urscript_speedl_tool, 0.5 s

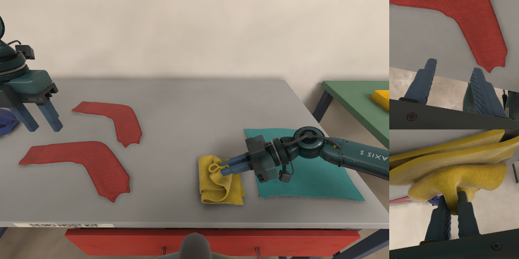R 83 409 307, -88 47 0, 0 0 -100, 10. L -337 268 320, 0 100 0, 100 0 0, 45. Base. Head 0 41. Camera 636, 0 66 75, 100 0 0

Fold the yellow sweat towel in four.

speedl(in_tool([-0.004, -0.001, -0.006, 0.00, -0.16, 0.00]), a=5) # right
rq_move(242) # right
speedl(in_tool([0.000, 0.000, 0.000, 0.00, 0.00, 0.00]), a=5) # left
rq_move(151) # left
set_base([0.000, 0.000, 0.000])
set_head([0.00, 0.00])
